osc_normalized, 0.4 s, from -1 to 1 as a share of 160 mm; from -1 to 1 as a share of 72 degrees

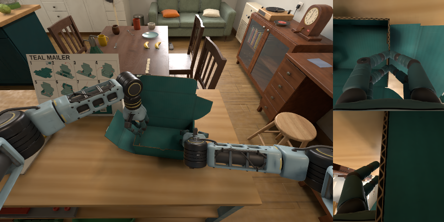R 494 -115 42, 71 -15 -69, 16 99 -4, 34, tips 18 -26 131, 19 24 131, -19 26 131, -19 -26 131. L 511 120 75, -6 0 -100, 12 99 0, 0, tips 18 6 130, 19 -2 129, -19 -4 128, -19 5 130. Base. Head 0 47. Camera 127 -1 594, 68 0 -73, 0 -100 0

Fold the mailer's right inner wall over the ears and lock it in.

[0.027, 0.010, -0.042, -0.004, -0.039, -0.005, 0.40, 0.000, 0.000, 0.000, 0.000, 0.018, -0.005, 0.000, 0.000, 0.000, 0.000, 0.000, 0.000, 0.000, 0.000, 0.000, 0.000, 0.000, 0.000, 1.00, 0.000, 0.000, 0.000, 0.000, 0.000, 0.000, 0.000, 0.000, 0.000, 0.000, 0.000, 0.000, 0.000, 0.000, 0.000, 0.000, 0.000]
